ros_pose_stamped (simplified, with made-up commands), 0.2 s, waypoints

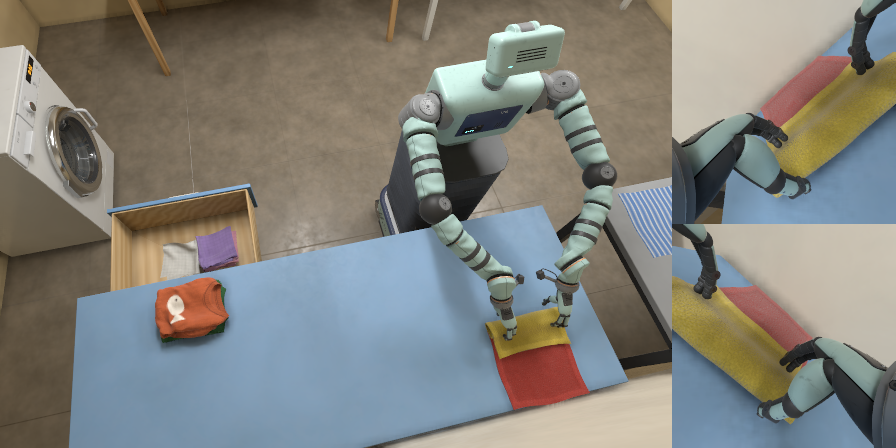R 698 -85 839, 5 12 -99, 100 0 5, 56, tips 13 5 105, 18 74 106, 3 74 105. L 699 75 838, 5 -12 -99, -100 1 -5, 56, tips 13 -5 105, 18 -74 105, 4 -74 105. Base. Camera 831 -675 2147, -42 10 -90, 22 97 0
right_pose: {position: {x: 0.6977, y: -0.0853, z: 0.8388}, orientation: {x: -0.705, y: -0.706, z: -0.062, w: 0.025}}
right_gripper: {position: 0.0561}
right_thumb: {thumb_x: 0.0125, thumb_y: 0.0051, thumb_z: 0.1046}
right_index: {index_x: 0.0180, index_y: 0.0738, index_z: 0.1058}
right_middle: {middle_x: 0.0031, middle_y: 0.0738, middle_z: 0.1052}
left_pose: {position: {x: 0.6986, y: 0.0755, z: 0.8384}, orientation: {x: 0.701, y: -0.710, z: 0.061, w: 0.024}}
left_gripper: {position: 0.0564}
left_thumb: {thumb_x: 0.0125, thumb_y: -0.0052, thumb_z: 0.1046}
left_index: {index_x: 0.0178, index_y: -0.0744, index_z: 0.1054}
left_middle: {middle_x: 0.0037, middle_y: -0.0738, middle_z: 0.1051}
base: {forward: 0.0000, left: 0.0000, turn_left: 0.000}

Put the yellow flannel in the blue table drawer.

right_pose: {position: {x: 0.6979, y: -0.0852, z: 0.8238}, orientation: {x: -0.705, y: -0.706, z: -0.065, w: 0.022}}
right_gripper: {position: 0.0534}
right_thumb: {thumb_x: 0.0125, thumb_y: 0.0081, thumb_z: 0.1046}
right_index: {index_x: 0.0180, index_y: 0.0740, index_z: 0.1048}
right_middle: {middle_x: 0.0031, middle_y: 0.0728, middle_z: 0.1051}
left_pose: {position: {x: 0.6988, y: 0.0752, z: 0.8244}, orientation: {x: 0.701, y: -0.710, z: 0.065, w: 0.021}}
left_gripper: {position: 0.0546}
left_thumb: {thumb_x: 0.0125, thumb_y: -0.0058, thumb_z: 0.1046}
left_index: {index_x: 0.0178, index_y: -0.0734, index_z: 0.1054}
left_middle: {middle_x: 0.0037, middle_y: -0.0730, middle_z: 0.1051}
base: {forward: 0.0000, left: 0.0001, turn_left: 0.000}
